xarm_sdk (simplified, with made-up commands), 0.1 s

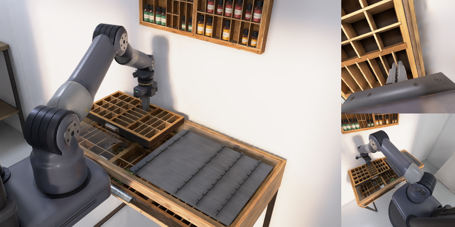R 652 189 27, 0 0 -100, 100 -1 0, 3. Base. Camera -343 -670 780, 70 50 -51, 60 -80 3
arm.set_servo_cartesian([652.5, 189.0, 27.3, -180.0, 0.2, 89.6])
arm.set_gripper_position(21)
base.move(0.0, 0.0, 0.0)

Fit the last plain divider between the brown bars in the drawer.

arm.set_servo_cartesian([652.6, 188.7, 21.5, -179.9, 0.2, 89.6])
arm.set_gripper_position(0)
